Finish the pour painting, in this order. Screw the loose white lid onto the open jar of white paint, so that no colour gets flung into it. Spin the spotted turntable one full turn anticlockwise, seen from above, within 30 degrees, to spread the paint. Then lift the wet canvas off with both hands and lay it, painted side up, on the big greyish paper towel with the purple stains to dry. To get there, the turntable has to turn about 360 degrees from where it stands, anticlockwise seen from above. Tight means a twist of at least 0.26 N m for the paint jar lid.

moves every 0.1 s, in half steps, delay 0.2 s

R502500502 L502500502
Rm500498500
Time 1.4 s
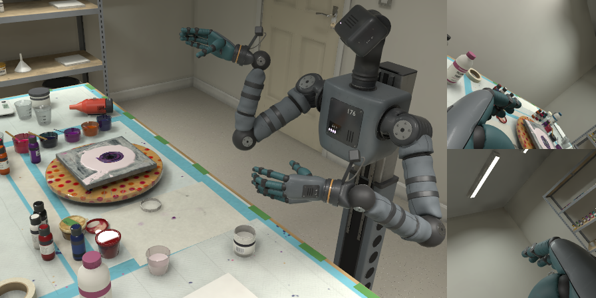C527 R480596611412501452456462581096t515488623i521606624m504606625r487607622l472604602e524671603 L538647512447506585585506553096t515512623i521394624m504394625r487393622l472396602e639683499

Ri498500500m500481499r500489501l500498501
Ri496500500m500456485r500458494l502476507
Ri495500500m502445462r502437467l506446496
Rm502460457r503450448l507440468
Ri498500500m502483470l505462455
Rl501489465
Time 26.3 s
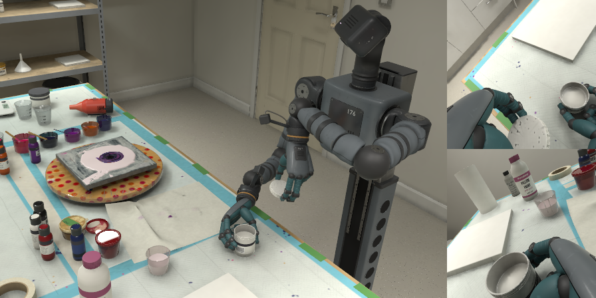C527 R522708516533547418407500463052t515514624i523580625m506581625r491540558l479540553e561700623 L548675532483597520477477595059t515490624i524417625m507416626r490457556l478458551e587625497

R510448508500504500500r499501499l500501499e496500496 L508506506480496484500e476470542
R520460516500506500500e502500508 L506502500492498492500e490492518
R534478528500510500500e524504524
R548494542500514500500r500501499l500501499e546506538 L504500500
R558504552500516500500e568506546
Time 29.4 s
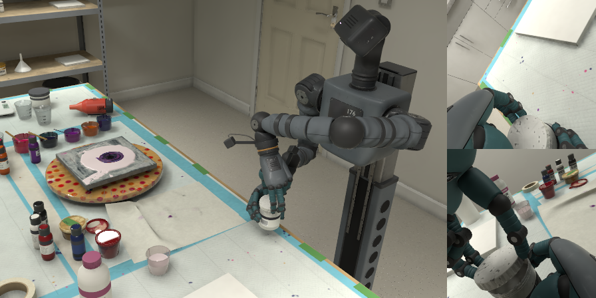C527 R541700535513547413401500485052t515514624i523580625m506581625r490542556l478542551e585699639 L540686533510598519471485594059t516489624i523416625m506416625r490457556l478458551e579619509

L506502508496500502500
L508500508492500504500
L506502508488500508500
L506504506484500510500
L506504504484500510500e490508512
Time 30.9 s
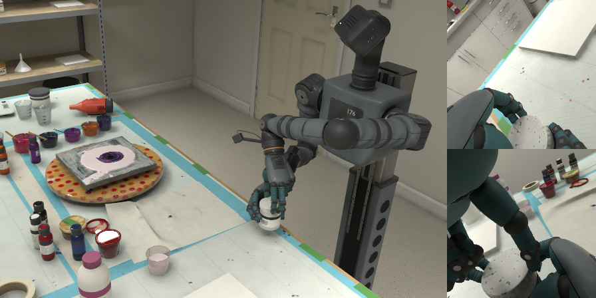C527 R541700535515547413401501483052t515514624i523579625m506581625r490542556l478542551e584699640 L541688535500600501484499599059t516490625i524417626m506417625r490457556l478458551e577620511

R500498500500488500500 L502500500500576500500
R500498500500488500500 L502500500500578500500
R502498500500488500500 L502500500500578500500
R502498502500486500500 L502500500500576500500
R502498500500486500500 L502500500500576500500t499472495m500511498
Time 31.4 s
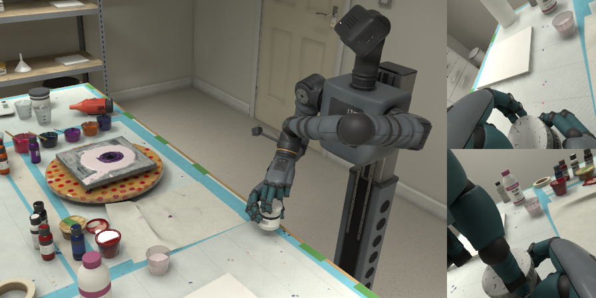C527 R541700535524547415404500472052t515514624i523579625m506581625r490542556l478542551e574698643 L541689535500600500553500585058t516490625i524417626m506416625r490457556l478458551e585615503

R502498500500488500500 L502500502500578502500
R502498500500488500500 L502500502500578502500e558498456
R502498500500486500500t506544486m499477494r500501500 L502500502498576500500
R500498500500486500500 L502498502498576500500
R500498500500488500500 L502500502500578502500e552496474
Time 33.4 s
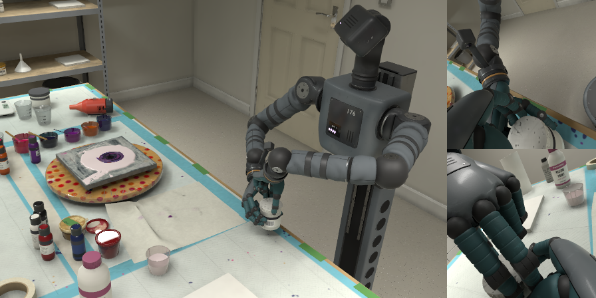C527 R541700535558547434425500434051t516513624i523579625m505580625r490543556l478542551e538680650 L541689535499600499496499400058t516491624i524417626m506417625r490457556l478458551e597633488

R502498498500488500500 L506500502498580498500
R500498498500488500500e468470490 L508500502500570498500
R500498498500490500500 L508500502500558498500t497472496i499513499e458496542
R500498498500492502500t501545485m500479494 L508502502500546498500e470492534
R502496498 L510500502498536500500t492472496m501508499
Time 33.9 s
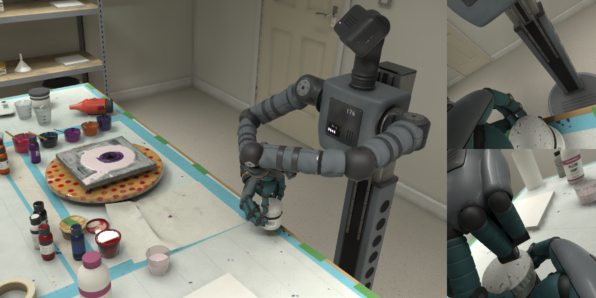C527 R541700535565547440431500427052t518512625i523579625m505579625r490543556l478542551e531674648 L541689535499600500436500423058t521491624i523417626m505418625r490457556l478458551e584634500

R502496498500496500500 L510500500498524500500
R504496498 Lt490471496
Rt499545485i499478496m501480495
Lt489472495i501513499
Lt495478497i501510499m501507499
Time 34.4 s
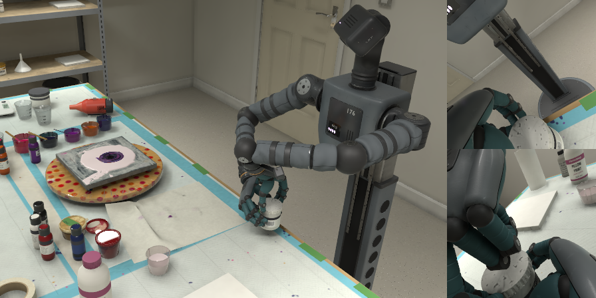C527 R541700535565547440432500426052t518512625i523579625m505579625r490543556l478542551e530673648 L541689535499600500425499433058t521491625i522417626m505418625r490457556l478458551e581633502

Lt496491500i500504500m501503500
Lt500501500i500499500m500499500
Rt498545485 Lt499501500i500499500
Lt499501500i500498500m500498500
Lt499502500i500497500m500498500
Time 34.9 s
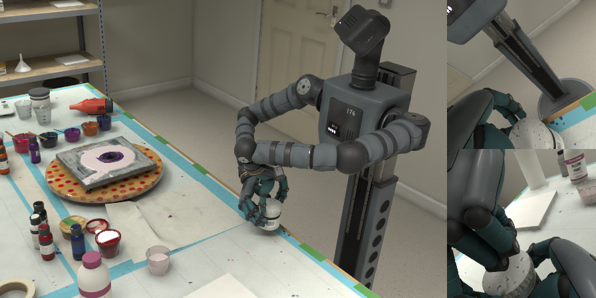C527 R541700535565547440433500426052t514513624i523579625m506581625r490543556l478542551e530673648 L541689535499600500425499434061t522493625i522416626m505417626r490457556l478458551e581633502

Rt507544486m499476493 L504500500t498505500i500494500m500494500r500500501l500500501
Lt495508500i501493500m501492500r500501502l501502503
Rt510544486 Lt495505500r500502506l501502505
Lt496501500r500501504l500501503
L504498500t497499500l500500502
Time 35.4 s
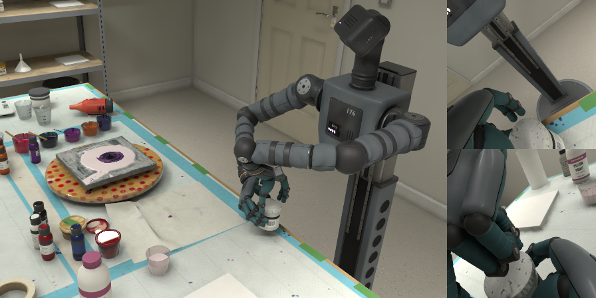C527 R541700535566547441433500425051t511514624i524579625m507582626r490543556l478542551e530672648 L541689535500600500424500435076t518500625i523409626m506409626r490459559l479460554e581633503

L504486500r500500502l500500502
L504470498500498500500
Rt508544486i498478495 L506450490500494500500r500500502
R502498498 L514434482500486500500r500500502l500500502
R496496488500506500500 L524422470500474500500r500500502e534462468
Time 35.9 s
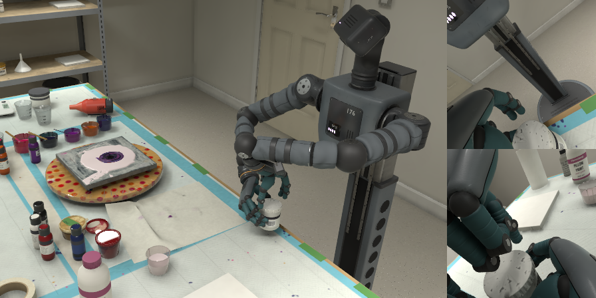C527 R541700535566547441434500425051t513513624i524579625m507581626r490543556l478542551e530672648 L542683535500600500425500434076t515499625i523408626m506408626r490459563l478460557e582630502

R488494474500514502500 L534420458500462500500r500500502l501500501e554456456
R480490456500522502500 L534426456500454496500l501500501e556460460
R468486442500528500500 L526436460500450494500r500501501
R462486436500534500500 L516452464500444490500l500501501
R460486436500534500500 L510466470500438484500
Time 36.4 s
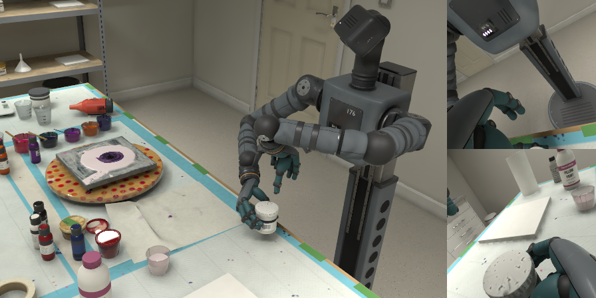C527 R537699527558547434425500434051t515513624i524579625m506581626r490543556l478542551e533678643 L548664525501600500450500414076t515499625i523408626m506408626r490459565l479460559e593621493

R464490440500532500500 L504476474498434480500
R468494446500530500500e534532428 L500484476498432478500e526490488
R476508458500524502500e530522440 L498488476502430480500e528490488
R482518468500518502500e526516456 L496486478504430480500e532494486
R492534482500510500500 L498488478506432480500
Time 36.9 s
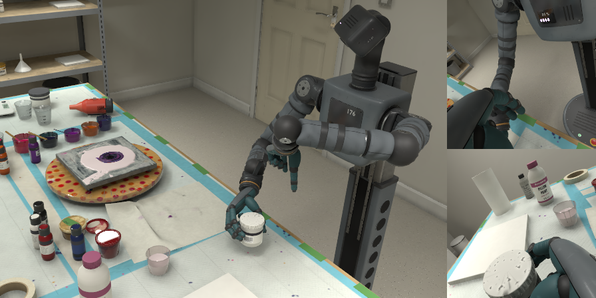C527 R525697510537547420409501459051t515513624i524579625m506581626r490543556l478542551e543692624 L550656517517598505509503400076t515499625i523408626m506408626r490460566l478461560e603618487

R498542494500504500500 L498488476508432482500e538512482
R502542502 L498488476512430482500
R502534502 L500488476514430484500
R502522502 L502488474516430486500
R502512502 L502490476516434488500e556500490
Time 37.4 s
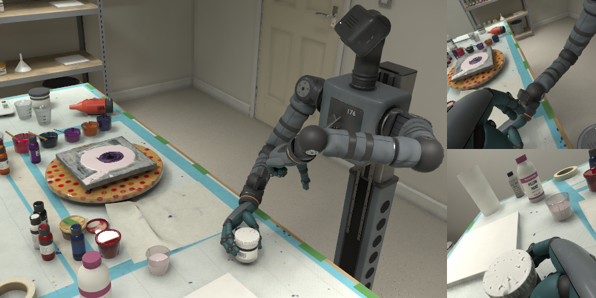C527 R523708506531547417406500465051t515513624i524579625m506581626r490543556l478542551e549695619 L549653510524592531574503433076t515499625i523408626m506408626r490460566l478461560e618618482

L500494486512458492500
L500496498504484498500
hold
hold
hold
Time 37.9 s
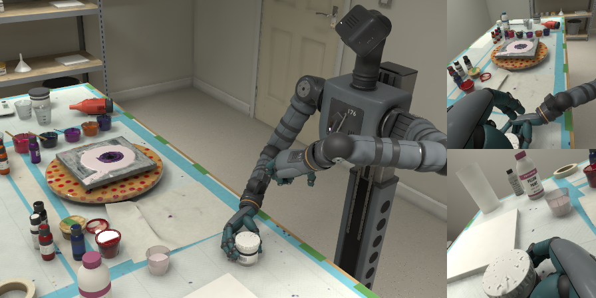C527 R523709506531547417406500465051t516513624i524579625m506581626r490543556l478542551e550696619 L548651507516588545592503461076t515499625i523408626m506408626r490460566l478461560e627619480

hold
hold
L500500506
hold
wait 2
Rt503526495i499487498m499487497 L502494492508470498500
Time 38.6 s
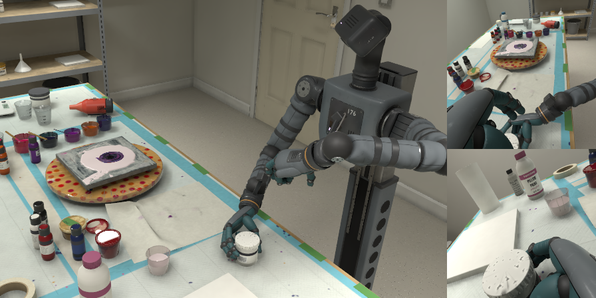C527 R523709506531547417406500465051t516513624i524579625m507581626r490543556l478542551e550696619 L548651507516588545592503461076t515499625i523408626m506408626r490460566l478461560e627619480

R500498504t500502500i500499500m500499500 L502490480518440496500
R498490512t500499500i500501500m500501500 L506488476522430498500
R494476520t499499500i500502500m500502500 L506488478522430500500e572498506
R492454526t500499500i500502500m500502500 L504488480522430500500e568498510
R490438528t500499500i500503500m500502500 L504488482522432502500
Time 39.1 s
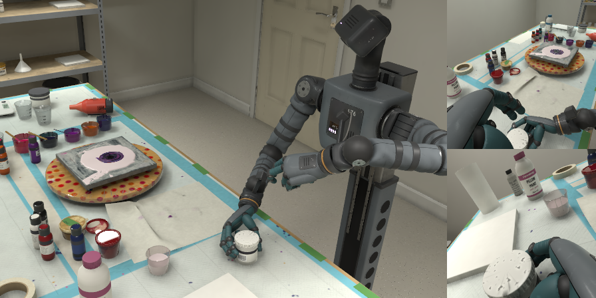C527 R522707508531547418406500465056t515510624i524581625m506582626r490543556l478542551e549695621 L548649503491580560599503510076t515499625i523408626m506408626r490460566l478461560e642619480

R492424518t500493499i500507500m500507500r500499502l500499501 L504490486518444502500
R492416508502502502500t501489499i500513499m500511499r500500504l501498505 L502492490512460502500
R476432516510508506500t500490499i500512499m500510499r500499505l500498504 L500496496506480500500
R456456532516512508500t500496500i500505500m500504500r500499503l501498504e462472500
R436478550522514510500t500501500i500499500m500499500r500497504l500499504
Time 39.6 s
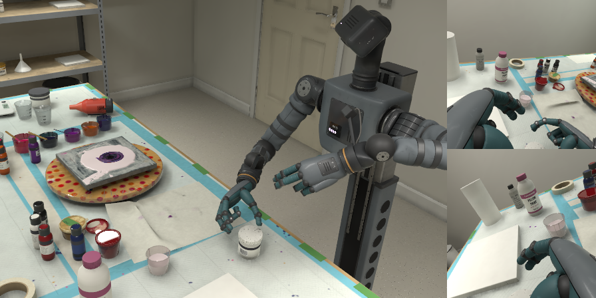C527 R520690512529549418406500466075t516501624i524592625m506592625r490543559l479540554e543692622 L548646499463571560586501551076t515499625i523408626m506408626r490460566l478461560e653621482

R424492560526518512500t500502501i500497501l500500504 L500500506500500500500
R420498562528520514500t500502501r500499503 L502500504
R418500562530520514500r500500502
R418500562530520514500t500501500l501500501
R418502562530522514500r500500501
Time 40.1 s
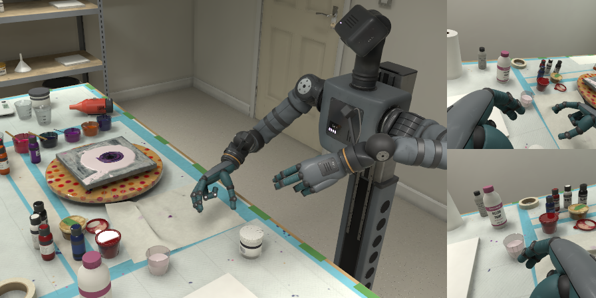C527 R499686527510569429402495482077t515501624i524593626m506593625r490540564l478539559e534685625 L547646499463571560585501552076t515499625i523408626m506408626r490460566l478461560e653621482

R418502562530522514500e472468506
R418502562530520514500e472468504
R418502560530520514500e476472500
R418502560530520514500
R418502560530522514500
